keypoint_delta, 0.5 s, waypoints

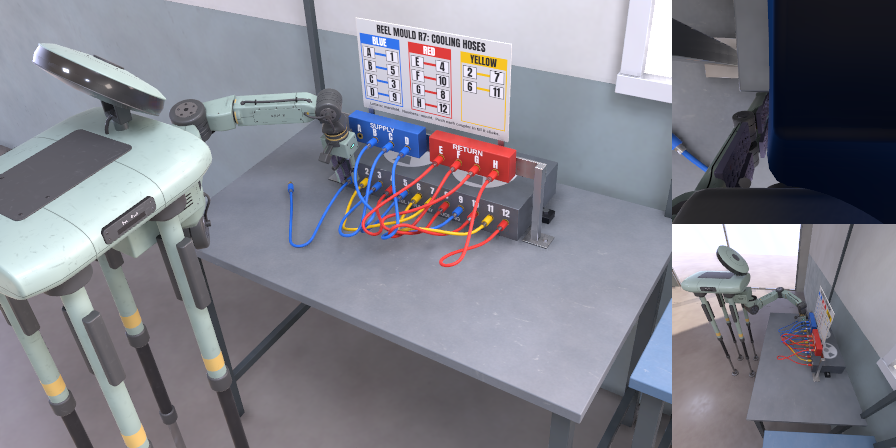R -89 1138 1738, 11 98 16, 82 0 -57, 30. Base. Camera 1210, -7 60 80, 99 11 0

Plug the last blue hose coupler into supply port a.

R426474452487500497497500516 B500500500
